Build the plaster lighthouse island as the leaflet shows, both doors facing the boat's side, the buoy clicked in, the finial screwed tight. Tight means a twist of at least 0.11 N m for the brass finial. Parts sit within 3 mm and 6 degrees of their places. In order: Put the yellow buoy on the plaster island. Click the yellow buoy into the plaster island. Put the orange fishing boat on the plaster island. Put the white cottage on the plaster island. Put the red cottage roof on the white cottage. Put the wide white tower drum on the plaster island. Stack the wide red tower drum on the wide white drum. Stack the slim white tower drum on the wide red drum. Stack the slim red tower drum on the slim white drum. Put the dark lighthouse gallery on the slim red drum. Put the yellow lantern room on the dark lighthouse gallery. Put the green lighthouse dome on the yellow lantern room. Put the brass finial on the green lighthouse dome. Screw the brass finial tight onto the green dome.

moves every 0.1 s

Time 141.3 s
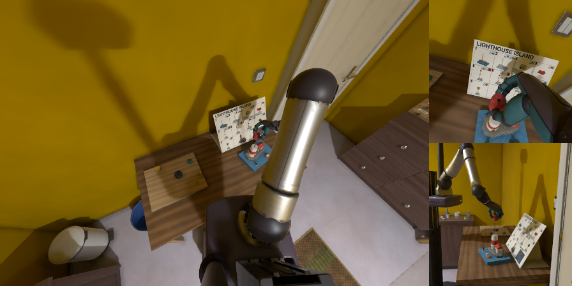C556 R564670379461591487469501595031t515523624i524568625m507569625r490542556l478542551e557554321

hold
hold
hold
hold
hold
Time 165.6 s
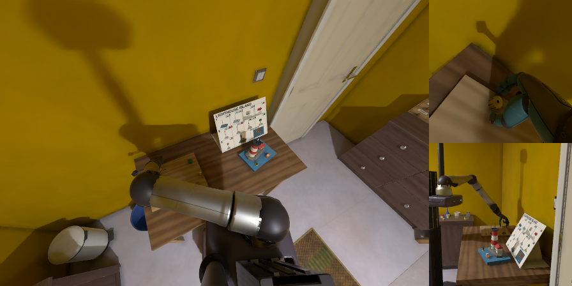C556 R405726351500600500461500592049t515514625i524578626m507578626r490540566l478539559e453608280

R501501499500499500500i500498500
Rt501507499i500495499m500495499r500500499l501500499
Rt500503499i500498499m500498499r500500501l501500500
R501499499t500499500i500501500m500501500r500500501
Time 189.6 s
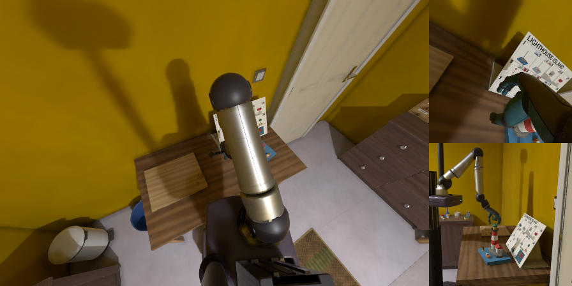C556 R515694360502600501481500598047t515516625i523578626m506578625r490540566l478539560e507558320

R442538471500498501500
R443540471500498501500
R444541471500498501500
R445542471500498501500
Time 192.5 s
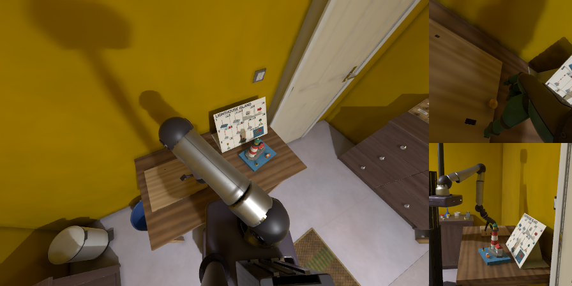C556 R476722341500600500477500597072t515488623i515606624m506544575r490540566l478539560e474583312

hold
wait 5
Rt500515502i500484502
Rt500516502i500483502
Rt499514501i500486501
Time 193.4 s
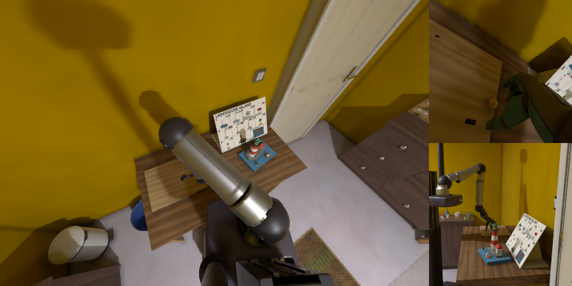C556 R476722341500600500477500597050t515502625i515590626m506543574r490540566l478539560e474583312

Rt499509500i500490500
Rt500509500i500490500
Rt500509500i500490500
Rt500509500i500495500
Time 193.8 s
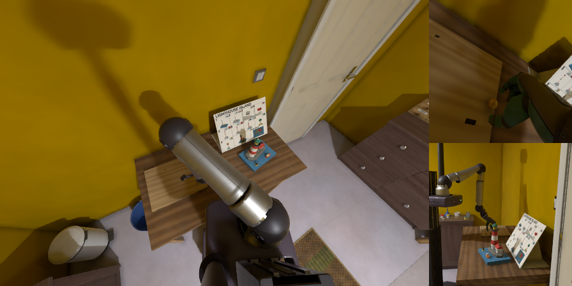C556 R476722341500600500477500597034t515512625i515578626m506543574r490540566l478539560e474583312

Rt500508499i500495499
Rt500500499i500495499r500500499l500500499
Rt500501500i500497500r500500499
Rt500502500i500498500
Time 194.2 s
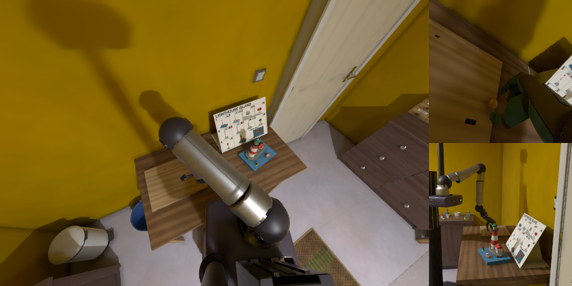C556 R476722341500600500477500597028t515516624i515574625m506543574r490540566l478539559e474583312

Rt501508499i501494499m500500498r500501498l501501498
Rt500501500i500499500m500501500r500500501l501500500
Rt500501500m500500501r500500501
Ri499503501
Rl500500501
hold
R501500499
hold
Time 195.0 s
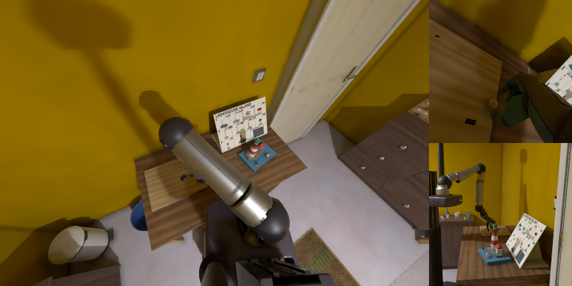C556 R476722341500600500477500597024t515520624i515574626m506543574r490540566l479539560e474583312

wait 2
R501500499
R501503499
R501510499
R501516499
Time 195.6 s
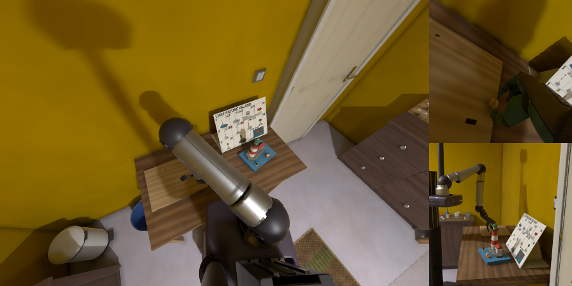C556 R476723341500600500477500597024t515520624i515574626m506543574r490540566l479539560e473585312

R501517500
R501514499
hold
hold
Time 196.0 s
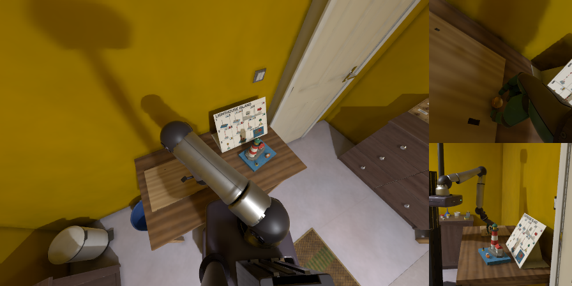C556 R476728341500600500477500597024t515520624i515574626m506543574r490540566l479539560e472590313

hold
hold
Rt500505500i500494500
hold
Ri500494500
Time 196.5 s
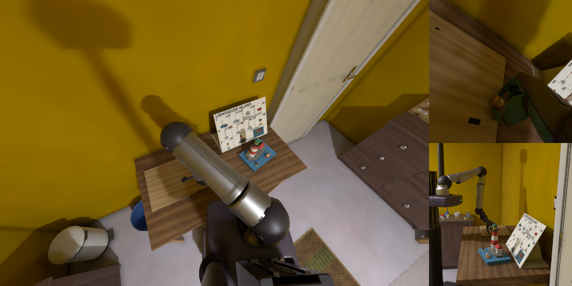C556 R476728341500600500477500597018t515524624i515570626m506543574r490540566l479539560e472590313

Rt500504500i500494500
Ri500494500
Rt499504500i500493500
Rt500504500i501493500
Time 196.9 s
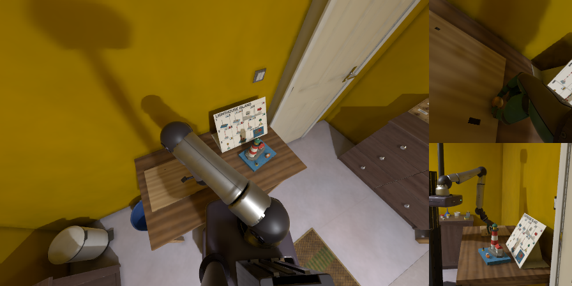C556 R476728341500600500477500597012t515527624i515564626m506543574r490540566l479539560e472590313

Rt500502500i501496499
Rt501506498i501492497m500500498r500500499l500500499
Rt501511497i501489496m500500497r500500497l500500497
R501498500t501513496i501488496m500500497l501500497
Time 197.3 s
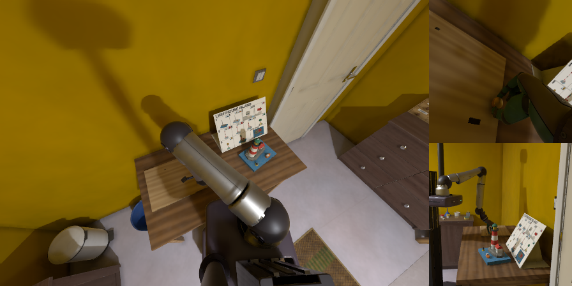C556 R476728341500600500477500597011t515527624i515562626m506543573r490540565l479539558e472590313

R503488501t501513497m500500497r500500497
R506476502m500500497r500500497l501501497
R517461506501500502500t501512497m500500497
R528451511501501503500m500500497r500500497l500500498
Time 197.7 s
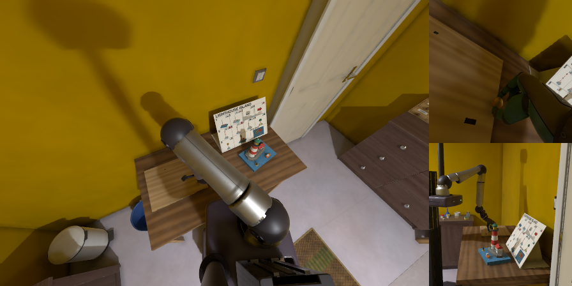C556 R478722342500600500477500597011t515528624i515562626m506544569r490540561l479540555e475584313

R541447516501502503500m500500497r500500497l500500498
R549448519501502503500e549451512
R554451520501502503500m500500497r500501498l500501498
R556454520501502503500
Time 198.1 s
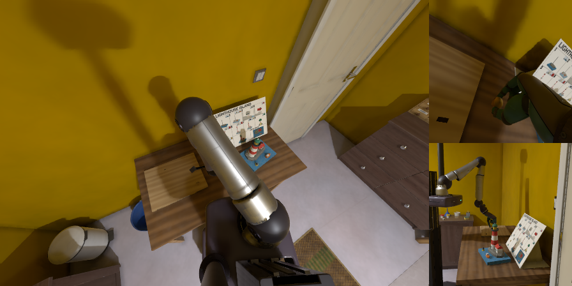C556 R489708347497600501479498598011t515528624i515562626m506544566r491540558l479540553e489569317

R558456521501502503500
R560458521501502503500m500501498r499501499l500501499
R561459522
R562460522500502502500
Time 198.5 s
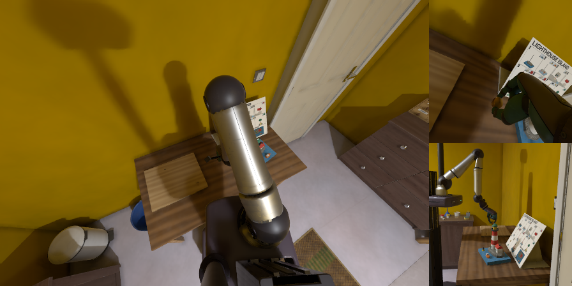C556 R508693355494600503481496598011t515528624i515562626m506545563r490541557l478541551e509556320

R563462522500502501500r500501499
R564464522500502500500
R565466523500502499500
R565468524e553480480
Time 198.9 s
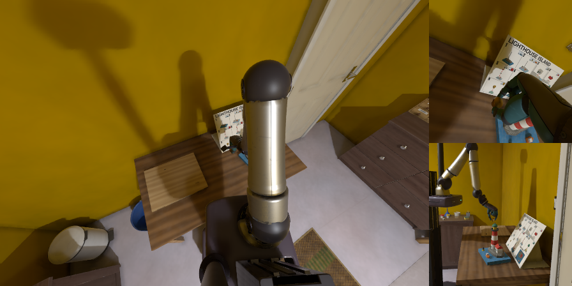C556 R525683362493600503483496598011t515528624i515562626m506545563r490542556l478541551e529546315

R566471524499502498500e549485481
R567475526499502497500e547490483
R568479527498503495500e545495487
R568484527498503495500e543500492
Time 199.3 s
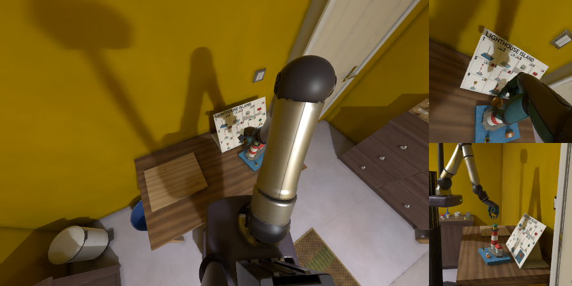C556 R545674370495600502485497599011t515528624i515562626m506545563r490542556l478541551e545542310

R560490525499502495500
R550496520
R533500513500501498500
hold
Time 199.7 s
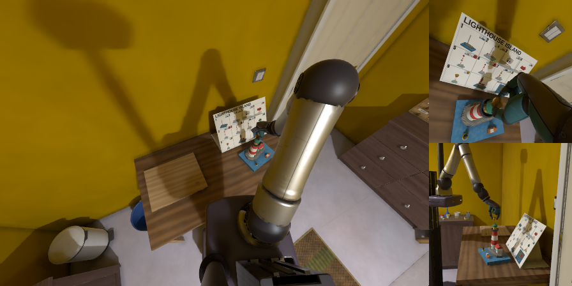C556 R564672378500600500487500599011t515528624i515562626m506545563r490542556l478541551e554544310

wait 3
R500499499
hold
R500500499
R500502500499500500500
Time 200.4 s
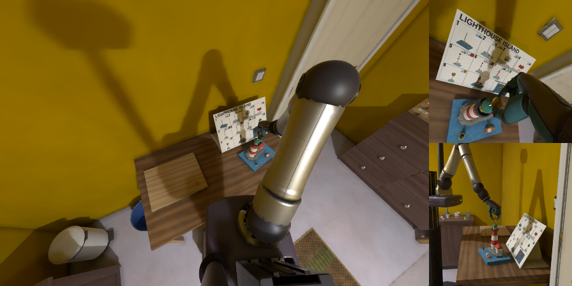C556 R566672379500600501487499599011t515528624i515562626m506545563r490542556l478541551e555545311

R500504500
R500506500
R500507500
R500507499
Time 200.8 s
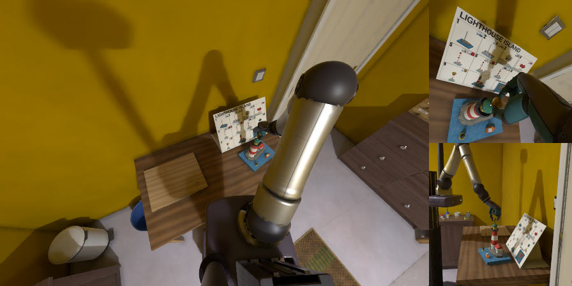C556 R566673379500600500487500599011t515528624i515562626m506545563r490542556l478541551e555546312

R500507499
hold
hold
hold
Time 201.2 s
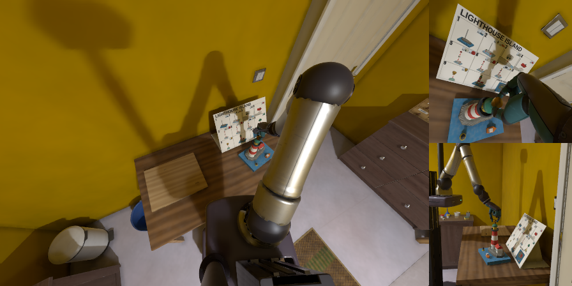C556 R566676379500600499487500599011t516528624i515562626m506545563r490542556l478541551e556547313

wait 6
Rt501511497i502489497m500500501r500500501
Rt500500499i500500499m500500502l500500501
Rt500495500i500505500m500500503r500499502l500499502
Rt496496500i504504500r500499502
Rt490499500i509501500m500500502r500499502l501499502
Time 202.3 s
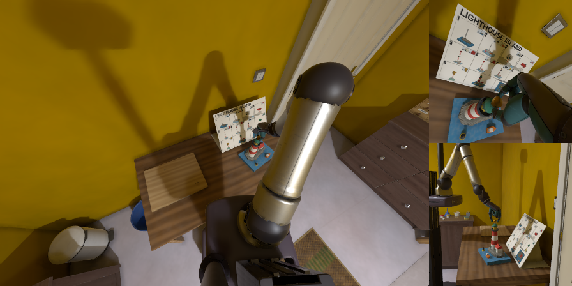C556 R566675379500600500487500599016t515525624i516566626m506545566r490541558l478541553e556547313

Rt486504500i513496500m500500502r500500502l501500502
Rt487507500i512493500r500500502
Rt494508500i505492500m500500502
Rt503510500i498490499r500500501l500500501
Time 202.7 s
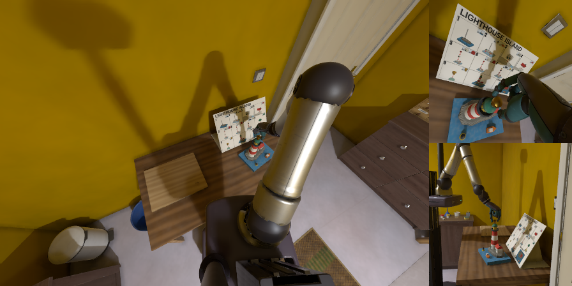C556 R566675379500600500487500599008t500530624i531560626m506545568r490541561l479541555e556547313

Rt509512499i493487497
Rt511508500r500500501
Ri494490496
Rt510506499i494491496m500500501
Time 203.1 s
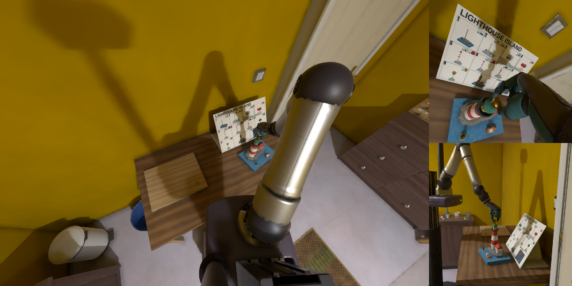C556 R566675380500600500487500599003t504534625i528558626m506545569r490541562l478540555e556547313

Rt510507498
Rt511508497i494490495l500500501
Rt511509497i494489495
Rt511510497i494489496
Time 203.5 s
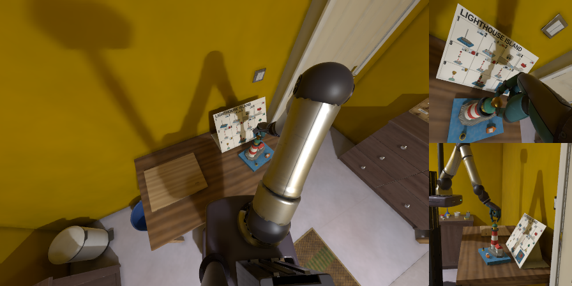C556 R566676379500600500487500599008t508530624i523561626m506545570r490541562l478540556e556547313

Rt510511497i495488496
Rt509512496
Rt503499500i497500500r500500501
Rt502497500i499502500
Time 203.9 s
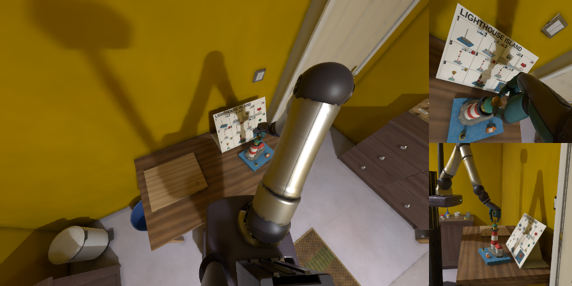C556 R566676379500600500487500599011t515528625i516563626m506545570r490541562l478540556e556547313

Rt500495500i499504500
Rt499496499i502503499
Rt493499499i507501499
Rt487503500i512497500
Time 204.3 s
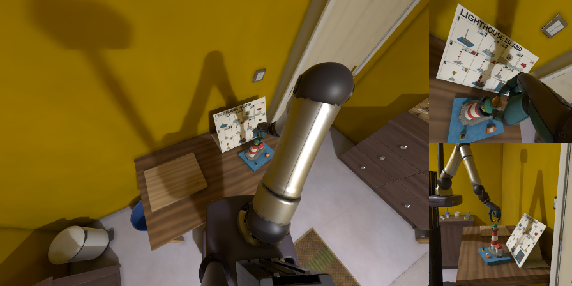C556 R566675379500600500487500599017t513524624i518566625m506545570r490541563l478540556e556547313

Rt486507500i513494500
R500499499t491508500i508493500
Rt500509500i501491499
Rt507511499i495488497
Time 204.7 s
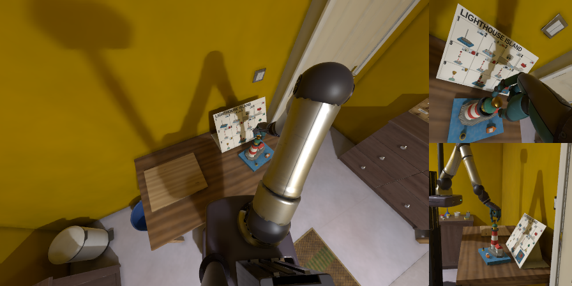C556 R566675379500600500487500599005t500532624i530559625m506545570r490541563l478540556e556547313

Rt510512498i493487496
Rt510507500i494490497
Ri494491497
Rt511507499i494491496
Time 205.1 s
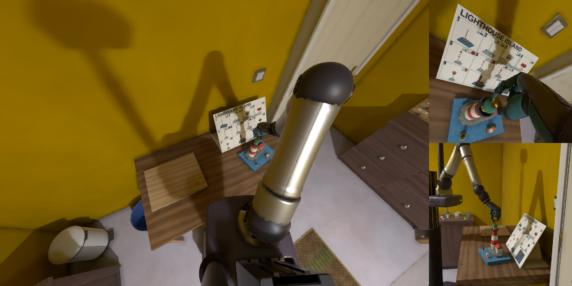C556 R566675380500600500487500599003t504533625i528558626m506545570r490541563l478540556e556547313

Rt511508498i493491496
Rt512508497
Rt512509497i494489496
Rt511511496i495488495
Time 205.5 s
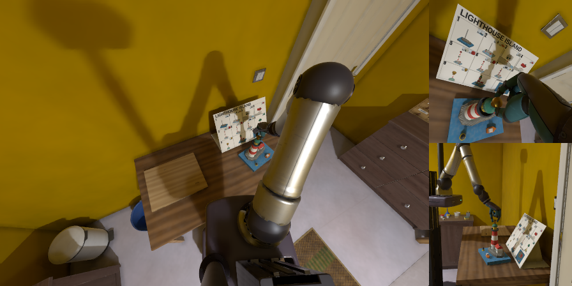C556 R566675380500600500487500599008t508530625i523561626m506545570r490541563l478540556e556547313

Rt510512496i496488495
Ri498488496
Rt502498500i498501500
Rt501495500i499504500
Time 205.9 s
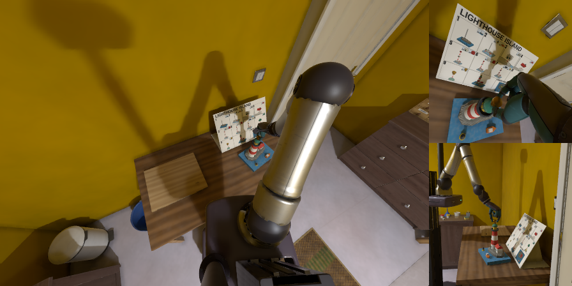C556 R566675379500600500487500599011t515528624i516563626m506545570r490541563l478540556e555547313

Rt500495500i500504500
Rt495497500i504502500
Rt489501500i510499500
Rt485506500i513495500
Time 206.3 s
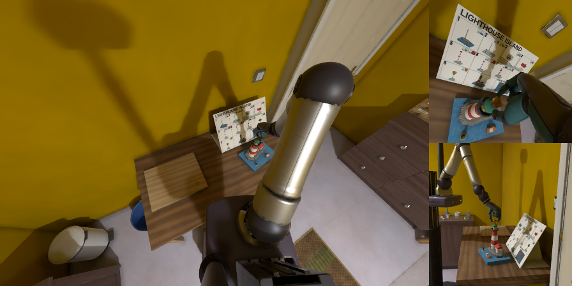C556 R566675379500600500487500599017t510524625i521566626m506545570r490541563l478540556e556547313

Rt488508500i511493500
Rt496509500i504492499
Rt505511499i497489498
Rt510512498i493487496
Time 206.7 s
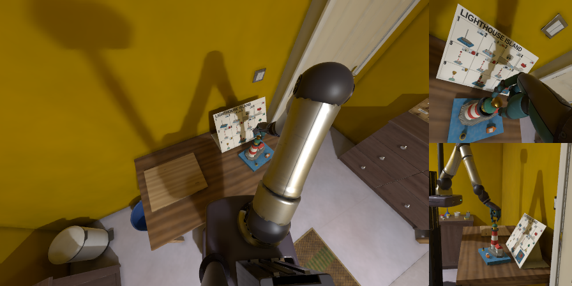C556 R566675380500600500487500599003t501534625i530558626m506545570r490541563l478540556e556547313

Rt511507499i494490497
hold
Rt510506499i494491496
Rt510507499i493491496
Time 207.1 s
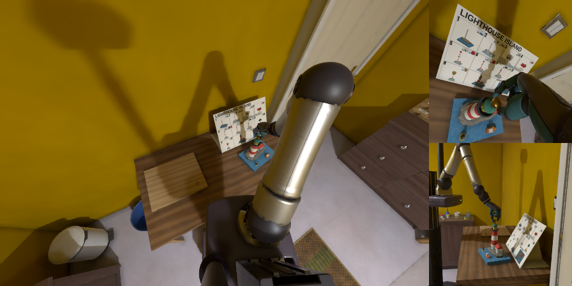C556 R566675380500600500487500599003t504533624i528558626m506545570r490541563l478540556e556547313

Rt511508498
Rt512509497i494490495
Rt512510496i495489495
Rt511511496i495488495
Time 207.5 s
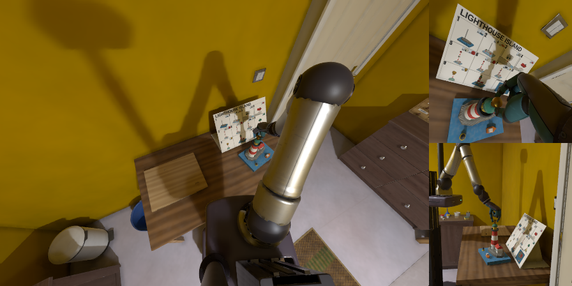C556 R566675379500600500487500599009t510530625i521562626m506545570r490541563l478540556e556547313

Ri497487496
Rt503499500i497500500
Rt501497500i498503500
Rt501495500i499504500
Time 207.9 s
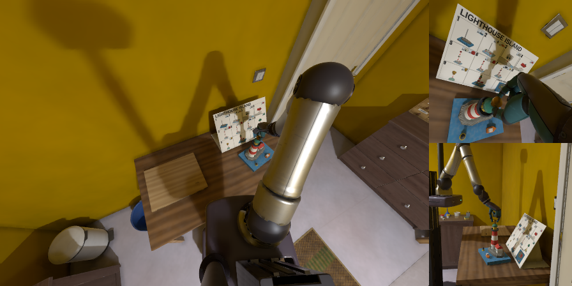C556 R566675379500600500487500599013t515527624i516564626m506545570r490541563l478540556e556547313

Rt498497500i503503500
Rt491499500i508500500
Rt486504500i512496500
Rt486507500i512493500
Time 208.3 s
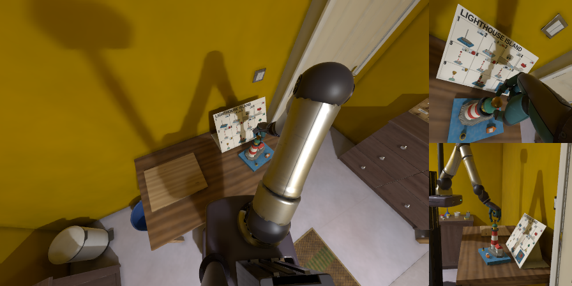C556 R566675379500600500487500599016t507525625i524565626m506545570r490541563l478540556e556547313

Rt493508500i507493500
Rt502510499i500491498
Rt508512499i494488497
Rt510512498i493487496
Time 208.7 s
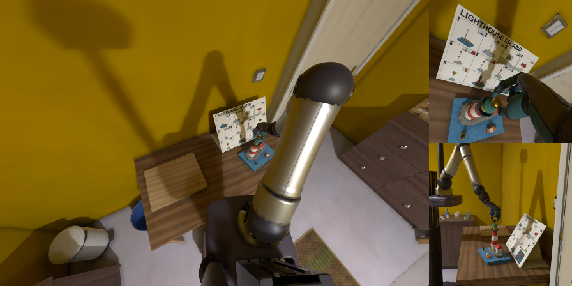C556 R566675380500600500487500599002t502534624i530558625m506545570r490541563l478540556e556547313

Rt510506500i494490497
Rt510506499i494491496
Rt511506499i494491496
Rt511508498i494491496
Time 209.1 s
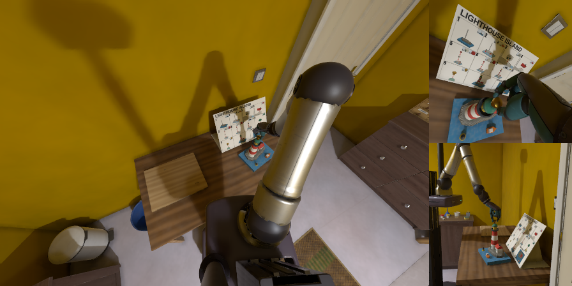C556 R566675380500600500487500599005t505532625i526559626m506545570r490541563l478540556e556547313

Rt511509497i494490496
Rt511510496i494489495
Rt511511496i495488495
Ri496488495
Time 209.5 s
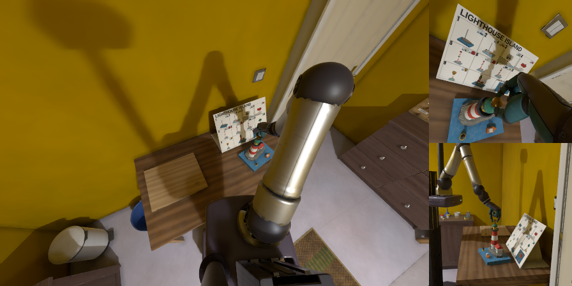C556 R566675379500600500487500599010t512529624i519562626m506545570r490541563l478540556e556547313

Rt507513496i498487496
Rt501498500i498502500
Rt500495500i500505500
Rt498495500i501504500
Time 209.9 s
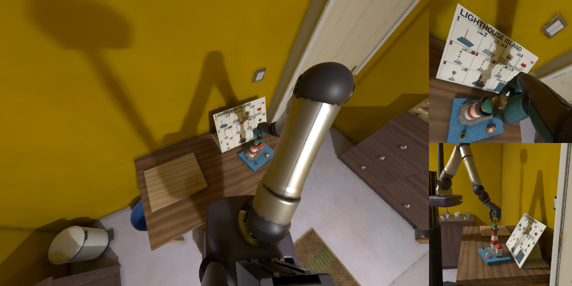C556 R566675379500600500487500599012t515527624i515564626m506545570r490541563l478540556e555547313

Rt494498500i506502500
Rt488502500i511498500
Rt486506500i513494500
Rt490508500i510493500
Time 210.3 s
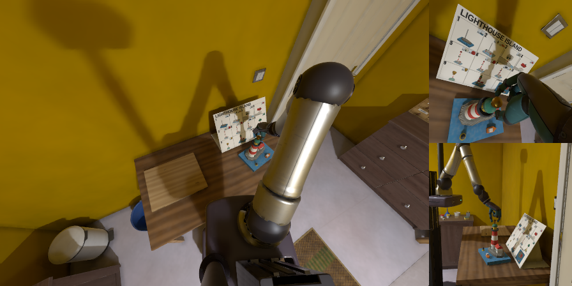C556 R566675379500600500487500599014t504526625i526564626m506545570r490541563l478540556e556547313

Rt498509500i502492499
Rt506511499i496489497
Rt510512498i493487496
Rt510507499i494490497
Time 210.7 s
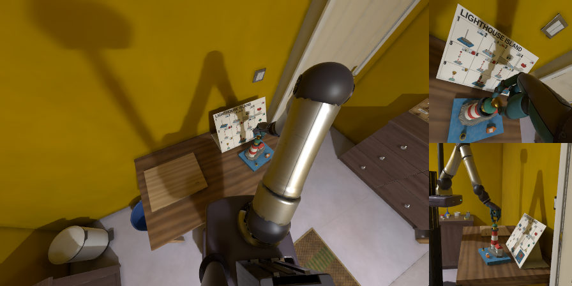C556 R566675380500600500487500599001t502535624i529557625m506545570r490541563l478540556e556547313

Rt510506499
Rt510506499i494491497
Rt510507498i494490496
Rt511508498i494490496
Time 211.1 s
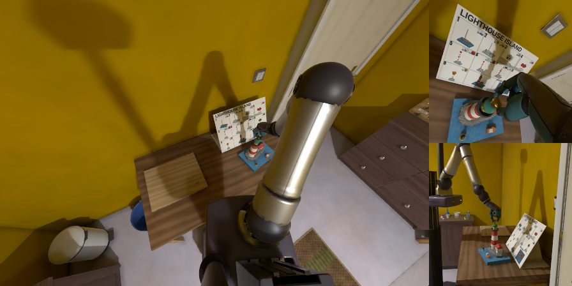C556 R566675380500600500487500599006t505532625i525560626m506545570r490541563l478540556e556547313

Rt511510497i494490495
Rt511511496
Rt510512496i496488496
Rt509512496
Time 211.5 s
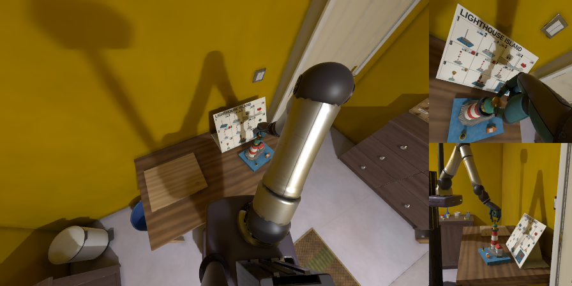C556 R566675379500600500487500599010t512529624i518563626m506545570r490541563l478540556e556547313

Rt503499500i497500500
Rt501496500i499503500
Rt500495500i500504500
Rt497497500i504503500
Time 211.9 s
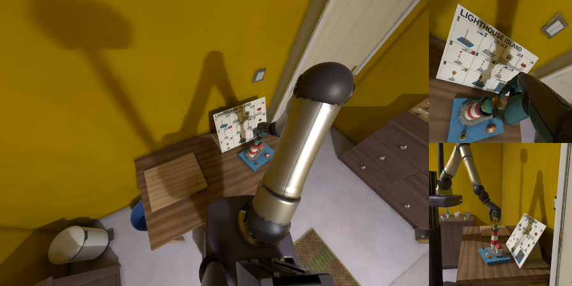C556 R566675379500600500487500599014t515526624i515565626m506545570r490541563l478540556e556547313

Rt490500500i509500500
Rt486505500i513496500
Rt487507500i512493500
Rt495508500i506492499
